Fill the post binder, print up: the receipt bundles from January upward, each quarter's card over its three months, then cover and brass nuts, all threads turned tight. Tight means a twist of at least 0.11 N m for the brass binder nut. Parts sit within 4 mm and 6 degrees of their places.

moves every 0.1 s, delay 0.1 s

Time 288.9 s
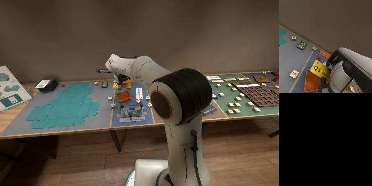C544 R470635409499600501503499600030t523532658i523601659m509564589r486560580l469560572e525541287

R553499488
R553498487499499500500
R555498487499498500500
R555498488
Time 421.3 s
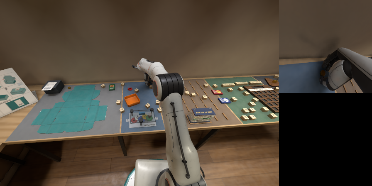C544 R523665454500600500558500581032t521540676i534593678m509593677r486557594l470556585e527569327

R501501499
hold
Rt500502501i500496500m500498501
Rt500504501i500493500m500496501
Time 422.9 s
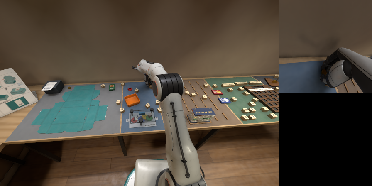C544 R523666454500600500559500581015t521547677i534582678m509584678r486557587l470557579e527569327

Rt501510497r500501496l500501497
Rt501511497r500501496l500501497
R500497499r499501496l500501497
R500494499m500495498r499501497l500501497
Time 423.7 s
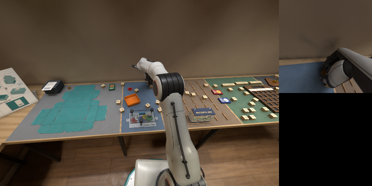C544 R523660454500600500558500581015t521547677i534582679m509584678r486560580l469560572e527567326

R501462499
R502453498500499500500
R507452491500495501500t502513496i499492497m500494497
R515459482500489501500
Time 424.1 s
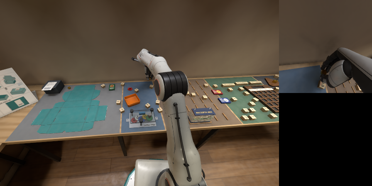C544 R524642453500600500556500583015t521547677i534582679m509584678r486561579l469560572e529561321

R524475471500482500500
R529490464500478500500
R530498463500478501500
R528499464500479501500
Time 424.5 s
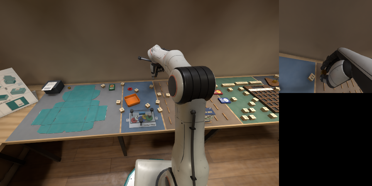C544 R535635439500600501528499596014t521547676i535582678m509583678r486561579l469560572e537547304

R527499466500479500500
R525499469499481500500
R524499470499482501500
R523500472499483501500
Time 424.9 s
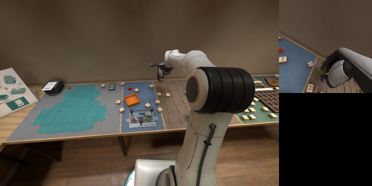C544 R546635425501600501498499600014t521547676i535582678m509583678r486561579l469560572e543542292

R523500471499483501500
R523500471499482501500
R524499470499481501500
R526499468499480500500
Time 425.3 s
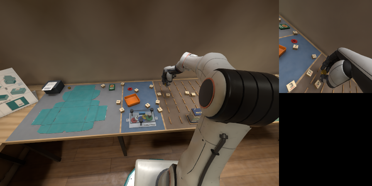C544 R556634413500600501471499596014t521547676i535582678m509583678r486561579l469560572e547540286

R528499464499478500500
R530499461499476501500
R532499459498474501500
R535500457498473501500
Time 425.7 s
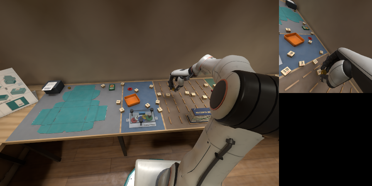C544 R569634397501600502438498579014t521547676i535582678m509583678r486561579l469560572e551539283

R535499457498473501500
R536499455497472500500
R534500456497473500500
R533500458497474500500
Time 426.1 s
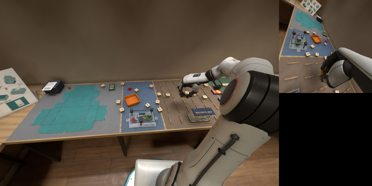C544 R584634378500600504412499547014t521547676i535582678m509583678r486561579l469560572e557541284

R532500460496475500500
R524505471496481500500
R514512483496489500500
R506511492497495500500
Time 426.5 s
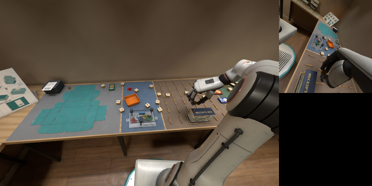C544 R595636365500600503402499521014t521547676i535582678m509583678r486561579l469560572e563543287

R502505496
hold
hold
hold
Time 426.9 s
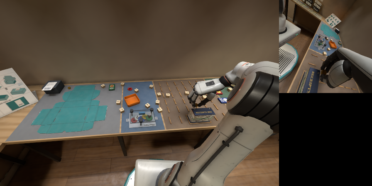C544 R595637364500600501402499519014t521547676i535582678m509583678r486561579l469560572e564543288

R499499499499500500500
hold
hold
hold
R499501495
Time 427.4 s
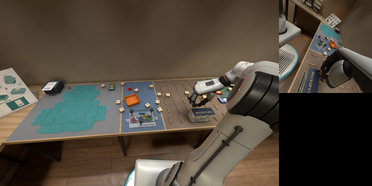C544 R595637364500600500402500519014t521547676i535582678m509583678r486561579l469560572e564543288

R499503491
R499504491
R499504495
hold
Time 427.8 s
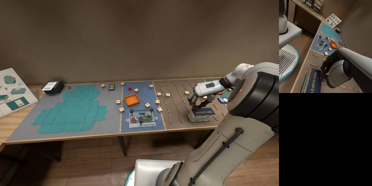C544 R595639361500600500402499519014t521547676i535582678m509583678r486561579l469560572e563543286

R499500499
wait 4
R500500499
R500502499
R500503499
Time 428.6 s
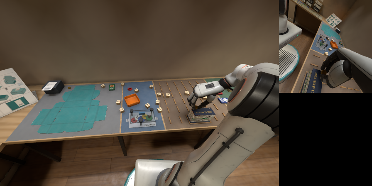C544 R595639361500600500402500519014t521547676i535582678m509583678r486561579l469560572e563543286

R499503500
R499503500
R500503499
R500503499
